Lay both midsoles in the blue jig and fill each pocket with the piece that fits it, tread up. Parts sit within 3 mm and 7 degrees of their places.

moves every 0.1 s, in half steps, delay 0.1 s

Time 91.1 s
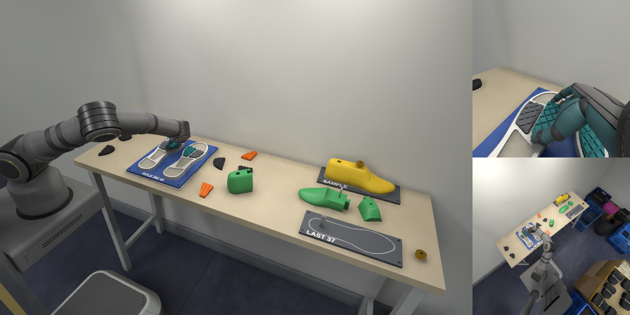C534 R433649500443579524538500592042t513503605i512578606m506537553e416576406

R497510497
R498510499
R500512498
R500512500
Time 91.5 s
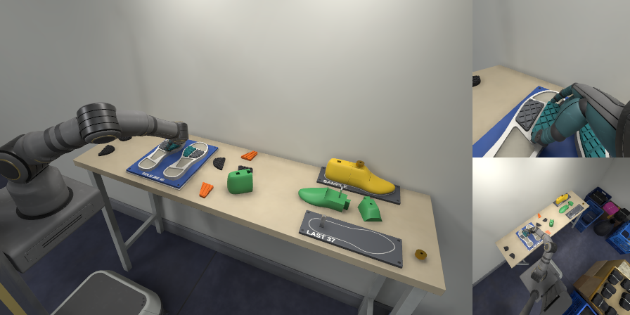C534 R433651499446581525538497592042t513503605i512578606m506537553e416576404

R500510500
hold
Rt497511500i501489500
hold
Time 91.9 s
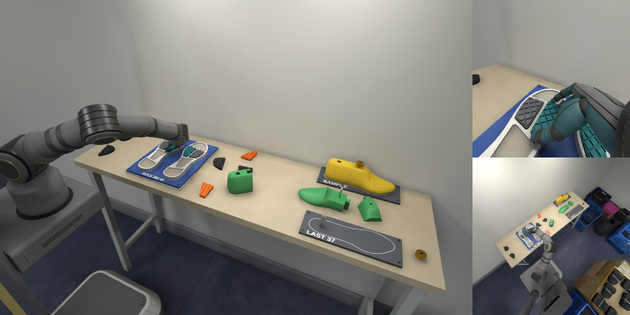C534 R433651499446581525538497592042t514503605i512578606m506537553e416577405

hold
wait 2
Rt498506500i500495501
R498504500502500501500t501500500i500500501
Rt500499500i500501500
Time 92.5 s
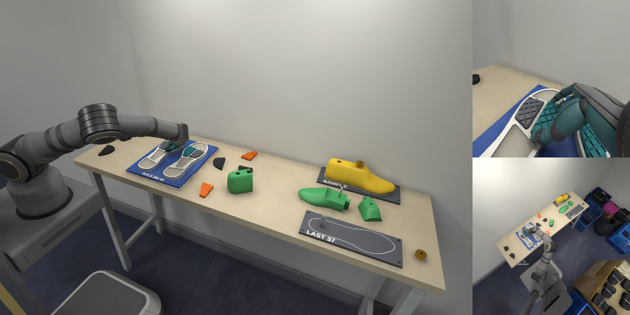C534 R433651499446581525538497592042t514503605i513579605m506537553e416577405

R498504500t500498500i500501500
Rt499497500i500501500
R498500500t499496500i500502500
R498496500t498489499i500507499m500499503
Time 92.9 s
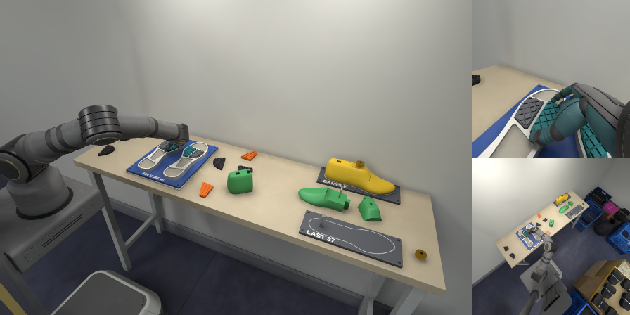C534 R433652499446580525538497592046t516501605i513581605m506537553e417577404

R500488500t497486497i500507498m500499506
R510472498499500496500m500499507
R523458492496500493500t499496499m500500505
R553456482492498484500m500501504
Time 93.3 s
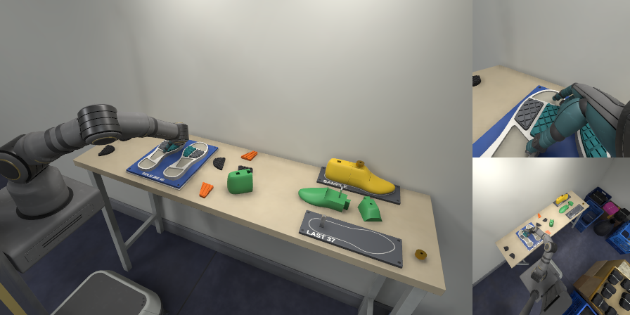C534 R434650499446580525538497592060t513488602i513586605m506536559e416575404

R581462471487498474500t500501501
R606474462485496465500
R619482457483496459500
R623492456481494457500
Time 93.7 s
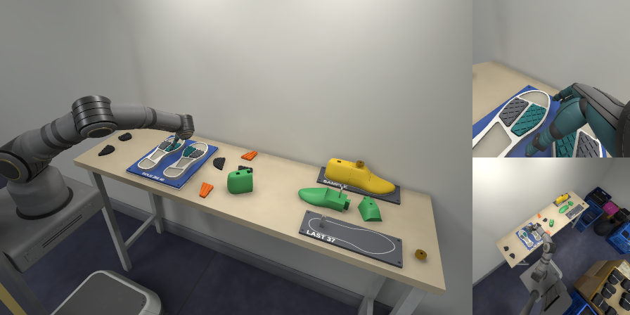C534 R444645495455587520537498593060t513489603i513585605m506537562e414572406

R626498453480494456500
R627502455480494456500
R624508454482496455500
R617516457483496459500
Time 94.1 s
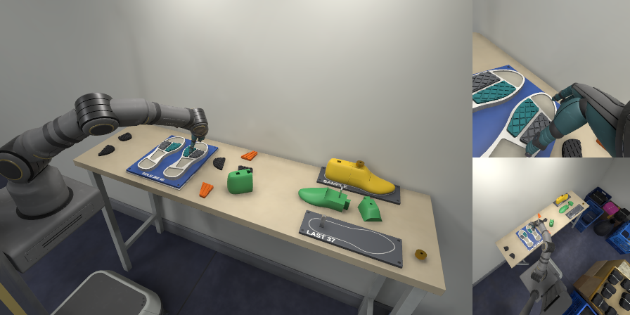C534 R463644488475596510534499594059t513489603i513585605m506537562e414573409

R605526460486496462500
R581534471489498472500
R555540480493498479500
R529532491
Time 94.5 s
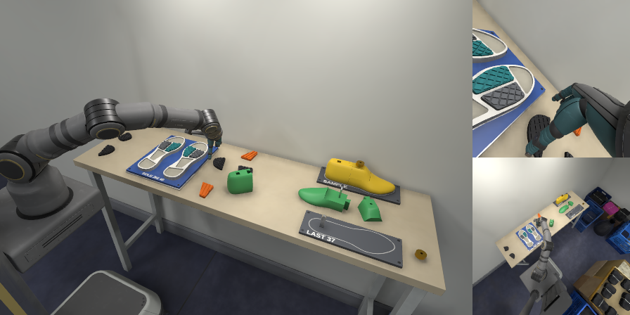C534 R482648481496600502531500595059t513489603i513585605m506537562e417579413

hold
hold
hold
R500500500
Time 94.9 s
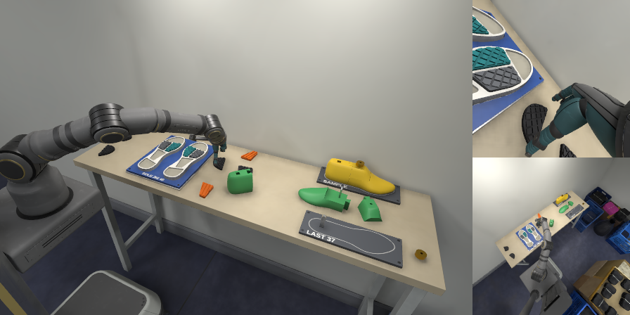C534 R485652480500600500531500595059t513489603i513585605m506537562e418581413

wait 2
R500518498
R500536498498502500500
R500542498
R500534500
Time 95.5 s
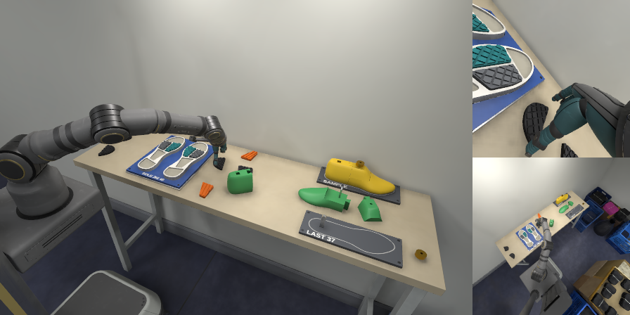C534 R485654480500600500531500595059t513489603i513585605m506537562e418582413

R500520500
hold
hold
hold
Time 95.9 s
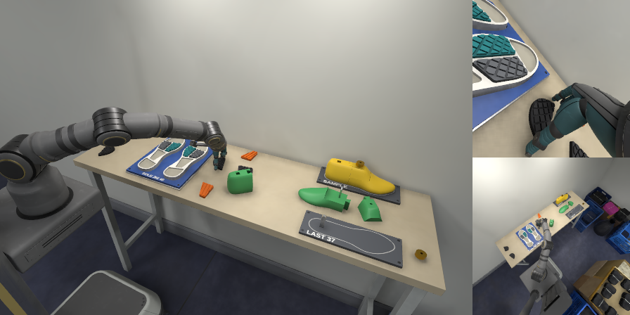C534 R485658480500600500532500595059t513489603i513585605m506537562e419584413

hold
Rt500507501i500495500
R499500502t500512501i500489500
Rt500513501i500490500
hold
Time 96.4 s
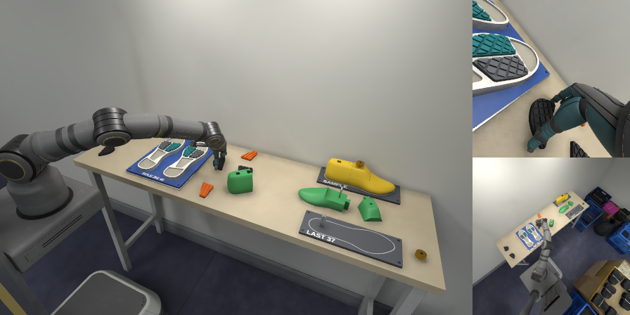C534 R485658480500600500532500595049t513495604i513577607m506537562e419584413

R500500500t500498500i500504500
Rt500499500i500497502m500500498
Rm500500497
R500500500t500508501i500492500
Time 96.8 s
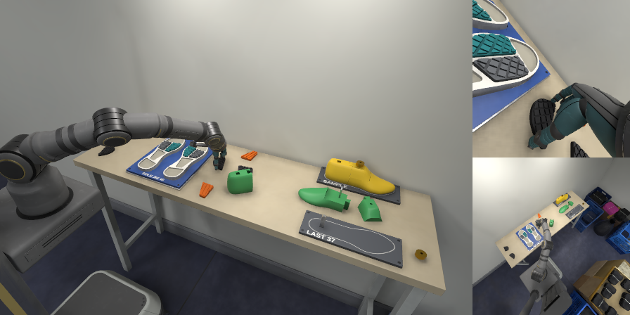C534 R485658480500600500532500595049t513496605i512578606m506537561e419584413

Rm500500497
hold
R500496500t500505500m500500497
R499476502
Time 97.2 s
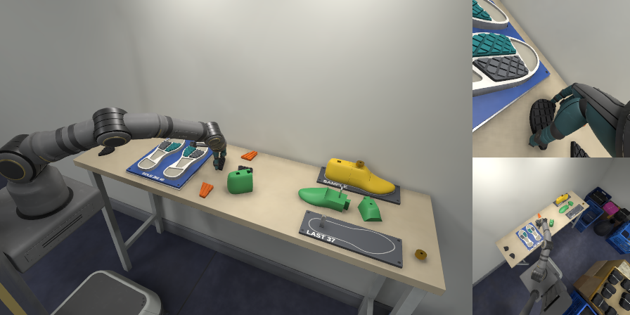C534 R485659480500600500532500595045t513499605i512576606m506537558e419584413

R493452506500506500500m500500497
R478430518500522500500t500506500i501494500
R458424529500540500500
R439436543500558500500
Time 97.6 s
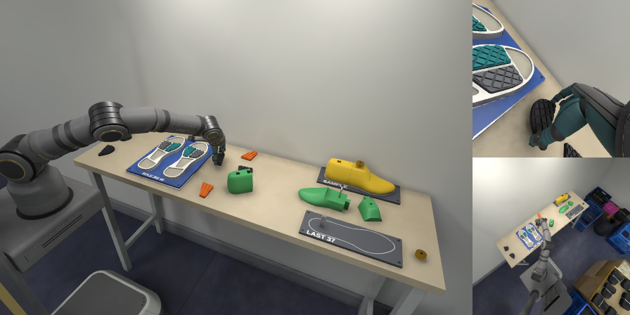C534 R483652481500600500537500593045t513499605i513576606m506537555e417580413

R428452550500570500500
R421470553500576500500
R421478553500580500500
R421484555500580500500
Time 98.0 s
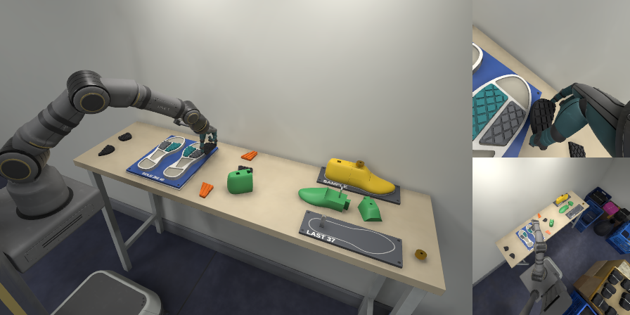C534 R472645489499600499566501575045t513499604i513576605m506537555e406563422

R421486555502582500500
R422486557501582498500
R422488557501582498500
R422492559500580498500
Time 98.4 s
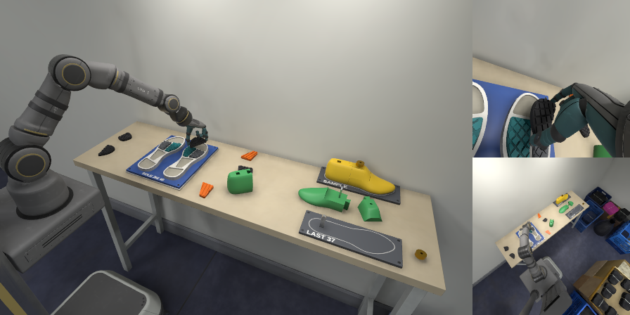C534 R459644498498600500593502536045t513499604i513576605m506537555e382557445

R422494559500580498500
R420500560500580498500
R420504558500580498500
R421510555500578498500
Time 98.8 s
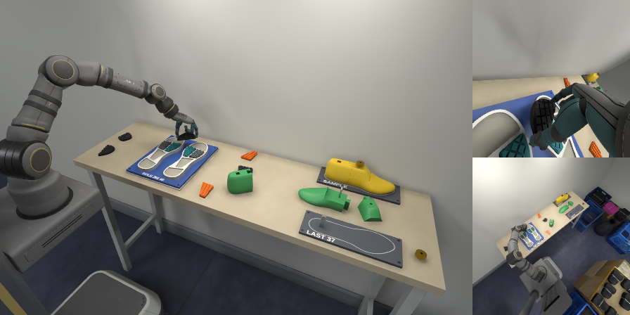C534 R447643507499600501600501494045t513499604i513576605m506537555e368564457

R428516550498570499500
R444526539498556499500
R459534527500540500500
R479530514
